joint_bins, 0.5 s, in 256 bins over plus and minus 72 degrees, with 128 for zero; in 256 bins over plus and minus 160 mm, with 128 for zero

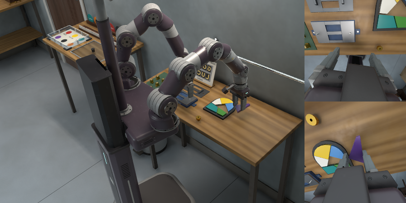R joints -7 49 17 76 -1 38 3, 531 -133 66, 0 -1 -100, 8 -100 1, 45. L joints -20 12 33 114 0 21 21, 340 86 125, 0 0 -100, 0 -100 0, 94. Torso joints 684. Base. Camera -429 -1226 1226, 32 73 -60, 87 -48 -13

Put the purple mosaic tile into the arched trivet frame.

118 124 131 132 128 124 218 95 128 128 128 128 128 128 128 255 128 128 128 128
